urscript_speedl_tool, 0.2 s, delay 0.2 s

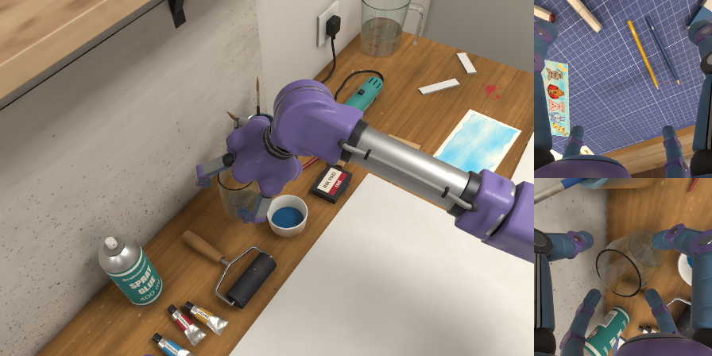R -103 647 495, -47 84 27, 16 38 -91, 106, tips 0 -63 179, 62 0 179, 0 62 179, -63 0 179. L -304 616 -199, 0 100 0, 37 0 93, 195, tips 0 110 179, 110 0 179, 0 -110 179, -110 0 179. Camera 1508, -6 79 61, 100 8 0

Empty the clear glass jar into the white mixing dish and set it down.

speedl(in_tool([0.017, 0.018, 0.040, 0.00, 0.00, 0.00]), a=5) # right
rq_move(149) # right
set_thumb([0.000, 0.030, 0.000]) # right
set_index([-0.030, 0.000, 0.000]) # right
set_middle([0.000, -0.030, 0.000]) # right
set_ring([0.030, 0.000, 0.000]) # right
speedl(in_tool([0.000, 0.000, 0.000, 0.00, 0.00, 0.00]), a=5) # left
rq_move(0) # left
set_thumb([0.000, 0.000, 0.000]) # left
set_index([0.000, 0.000, 0.000]) # left
set_middle([0.000, 0.000, 0.000]) # left
set_ring([0.000, 0.000, 0.000]) # left
